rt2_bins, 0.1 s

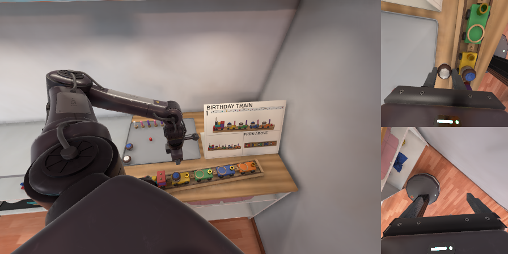R 264 -360 272, 0 0 -100, 0 -100 0, 110. L 334 343 91, 0 0 -100, -62 -78 0, 36. Base. Head 42 48. Camera 111 54 720, 49 45 -74, 67 -74 0

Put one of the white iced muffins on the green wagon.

0 128 128 128 128 128 128 0 133 108 128 128 128 128 176 128 128 128 128 128
